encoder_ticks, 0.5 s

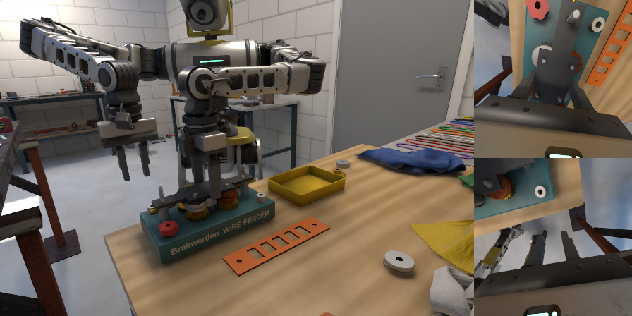R joints 107 39 -118 103 -80 71 29, 441 -173 112, 0 0 -100, 50 -87 0, 33. L joints 80 6 -84 69 79 -91 3, 498 -12 93, 0 0 -100, 86 51 0, 65. Torso joints 395. Base. Camera 1008 39 327, -95 3 -32, 5 100 -5
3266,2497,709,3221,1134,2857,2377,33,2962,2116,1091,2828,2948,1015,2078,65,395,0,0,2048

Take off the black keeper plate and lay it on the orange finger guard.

3265,2497,708,3224,1132,2855,2380,33,2991,2119,1093,2837,2973,999,2084,55,396,0,0,2048
